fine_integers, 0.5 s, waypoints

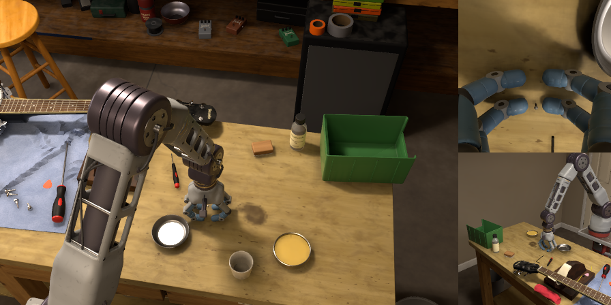R 684 -137 -2, -4 0 -100, -18 98 0, 16, tips 18 -16 130, 18 16 130, -18 16 130, -18 -16 130. Base. Camera 4 -371 1194, 60 15 -79, 21 -98 -2
68412,-13684,-231,2846,-30868,-16,1640,1842,-1626,13045,1842,1614,13036,-1842,1616,13019,-1842,-1597,13009,0,0,0

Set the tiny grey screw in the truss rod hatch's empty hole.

68614,-13549,538,2845,-30832,-21,1497,1842,-1470,13043,1842,1477,13042,-1842,1424,13049,-1842,-1416,13057,-4,25,1
